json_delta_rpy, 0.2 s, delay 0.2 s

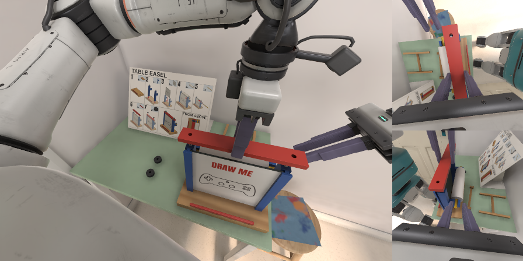R 474 -81 235, -26 66 -70, 96 24 -13, 28. L 378 65 286, 0 0 -100, -97 -23 0, 39. Base. Camera 141 40 544, 62 35 -70, 49 -87 0

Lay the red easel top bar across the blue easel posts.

{"left": {"position": {"x": 0.0, "y": 0.0, "z": -3.0}, "grip": 0.23}}
